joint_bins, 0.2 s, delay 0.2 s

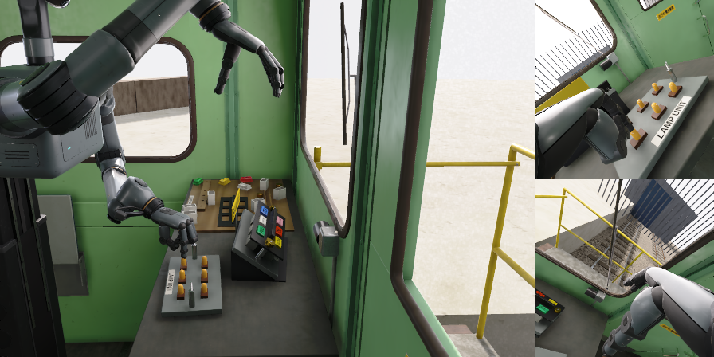R joints 80 65 -35 95 -108 100 -139, 560 -152 520, 0 0 -100, 100 0 0, 96, tips 17 -13 122, 29 106 123, 6 107 125, -18 107 121. L joints -8 35 -64 120 -44 -51 74, 369 6 57, 31 -15 -94, -91 23 -34, 0, tips 24 -44 81, 23 -47 123, 6 -44 75, -13 -40 67. Torso joints 776. Base. Camera 655 -1095 639, -5 95 -31, 100 6 1

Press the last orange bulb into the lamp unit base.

128 128 128 128 128 128 128 255 128 128 128 128 128 128 128 128 128 128 128 128 128 128 128 128 128 128 128 0 128 128 128 128 130 127 128 128 128 128 128 128 128 128 128 128
